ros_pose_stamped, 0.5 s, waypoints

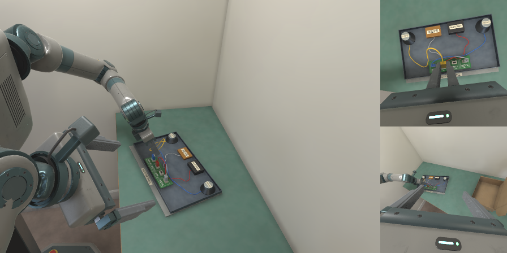R 460 -197 541, 41 64 -65, 55 -74 -38, 128. L 475 319 128, 32 16 -93, 45 -90 0, 17. Base. Camera 535 -546 929, 8 79 -60, 100 -4 8
right_pose: {position: {x: 0.4603, y: -0.1973, z: 0.5412}, orientation: {x: -0.883, y: -0.214, z: -0.304, w: 0.288}}
right_gripper: {position: 0.1280}
left_pose: {position: {x: 0.4747, y: 0.3189, z: 0.1275}, orientation: {x: -0.957, y: -0.225, z: -0.179, w: 0.042}}
left_gripper: {position: 0.0169}
base: {forward: 0.0000, left: 0.0000, turn_left: 0.000}

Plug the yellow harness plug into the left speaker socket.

right_pose: {position: {x: 0.4604, y: -0.1968, z: 0.5412}, orientation: {x: -0.883, y: -0.214, z: -0.304, w: 0.288}}
left_pose: {position: {x: 0.4795, y: 0.2700, z: 0.0784}, orientation: {x: -0.892, y: -0.211, z: -0.389, w: 0.088}}
left_gripper: {position: 0.0000}
base: {forward: 0.0001, left: -0.0002, turn_left: 0.000}
